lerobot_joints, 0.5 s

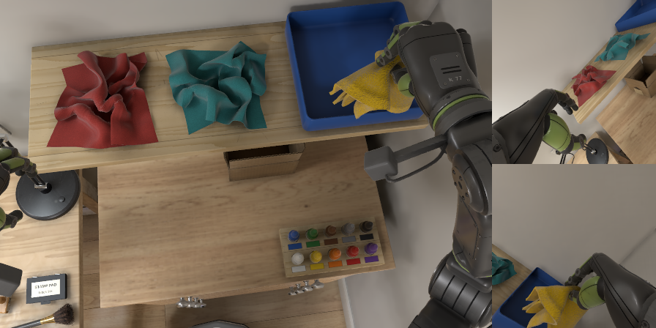R joints 94 54 -29 91 54 -92 17, 534 -398 563, 53 -5 -85, 85 -3 53, 2, tips 7 33 124, 24 46 124, 8 53 127, -10 43 56, -22 42 51. L joints 98 39 -53 106 71 -95 39, 501 133 442, 21 -3 -98, -92 34 -21, 48, tips 15 -15 124, 24 -78 125, 6 -78 125, -9 -41 66, -21 -39 60. Torso joints 472. Base. Camera 277 -144 1044, 31 -8 -95, -22 -98 1
{"right_j1.pos": 93.7, "right_j2.pos": 54.0, "right_j3.pos": -28.6, "right_j4.pos": 91.2, "right_j5.pos": 54.3, "right_j6.pos": -92.2, "right_j7.pos": 17.0, "right_grip.pos": 2, "right_thumb_x.pos": 6.5, "right_thumb_y.pos": 33.1, "right_thumb_z.pos": 124.1, "right_index_x.pos": 23.7, "right_index_y.pos": 46.1, "right_index_z.pos": 124.3, "right_middle_x.pos": 7.7, "right_middle_y.pos": 53.4, "right_middle_z.pos": 126.9, "right_ring_x.pos": -10.1, "right_ring_y.pos": 42.7, "right_ring_z.pos": 55.7, "right_little_x.pos": -22.0, "right_little_y.pos": 42.0, "right_little_z.pos": 50.9, "left_j1.pos": 98.2, "left_j2.pos": 39.1, "left_j3.pos": -53.4, "left_j4.pos": 105.8, "left_j5.pos": 70.7, "left_j6.pos": -94.5, "left_j7.pos": 39.4, "left_grip.pos": 50, "left_thumb_x.pos": 14.7, "left_thumb_y.pos": -15.3, "left_thumb_z.pos": 124.1, "left_index_x.pos": 23.8, "left_index_y.pos": -78.2, "left_index_z.pos": 125.4, "left_middle_x.pos": 6.5, "left_middle_y.pos": -78.2, "left_middle_z.pos": 125.1, "left_ring_x.pos": -9.5, "left_ring_y.pos": -40.5, "left_ring_z.pos": 65.8, "left_little_x.pos": -21.2, "left_little_y.pos": -39.1, "left_little_z.pos": 59.5, "t1.pos": 471.5, "forward.pos": 0.0, "left.pos": 0.0, "turn_left.pos": 0.0}

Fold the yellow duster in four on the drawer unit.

{"right_j1.pos": 93.7, "right_j2.pos": 44.9, "right_j3.pos": -32.2, "right_j4.pos": 70.1, "right_j5.pos": 46.1, "right_j6.pos": -77.1, "right_j7.pos": 9.2, "right_grip.pos": 0, "right_thumb_x.pos": 18.1, "right_thumb_y.pos": 66.9, "right_thumb_z.pos": 110.4, "right_index_x.pos": 18.2, "right_index_y.pos": 33.4, "right_index_z.pos": 117.4, "right_middle_x.pos": 4.3, "right_middle_y.pos": 35.1, "right_middle_z.pos": 116.5, "right_ring_x.pos": -10.2, "right_ring_y.pos": 42.5, "right_ring_z.pos": 55.8, "right_little_x.pos": -21.4, "right_little_y.pos": 41.3, "right_little_z.pos": 51.2, "left_j1.pos": 98.3, "left_j2.pos": 39.1, "left_j3.pos": -53.4, "left_j4.pos": 105.9, "left_j5.pos": 70.7, "left_j6.pos": -94.6, "left_j7.pos": 39.5, "left_grip.pos": 50, "left_thumb_x.pos": 14.8, "left_thumb_y.pos": -15.2, "left_thumb_z.pos": 124.1, "left_index_x.pos": 23.8, "left_index_y.pos": -78.7, "left_index_z.pos": 125.4, "left_middle_x.pos": 6.5, "left_middle_y.pos": -78.1, "left_middle_z.pos": 125.7, "left_ring_x.pos": -9.5, "left_ring_y.pos": -40.7, "left_ring_z.pos": 65.8, "left_little_x.pos": -20.9, "left_little_y.pos": -39.1, "left_little_z.pos": 59.0, "t1.pos": 471.5, "forward.pos": 0.0, "left.pos": 0.0, "turn_left.pos": 0.0}
